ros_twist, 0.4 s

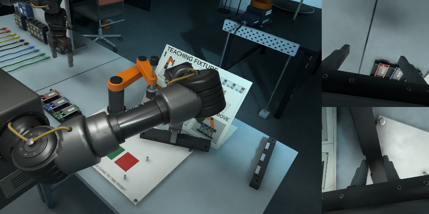R 557 -306 34, 0 0 -100, -90 -43 0, 34. L 533 341 122, 0 0 -100, 0 -100 0, 110. Base. Camera -106 -649 758, 66 42 -62, 60 -79 10

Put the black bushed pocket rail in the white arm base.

right_twist: {linear: {x: 0.000, y: -0.001, z: 0.046}, angular: {x: 0.00, y: 0.00, z: 0.00}}
right_gripper: {position: 0.015}
left_twist: {linear: {x: 0.000, y: 0.000, z: 0.000}, angular: {x: 0.00, y: 0.00, z: 0.00}}
left_gripper: {position: 0.110}
cmd_vel: {linear: {x: 0.000, y: 0.000}, angular: {z: 0.000}}
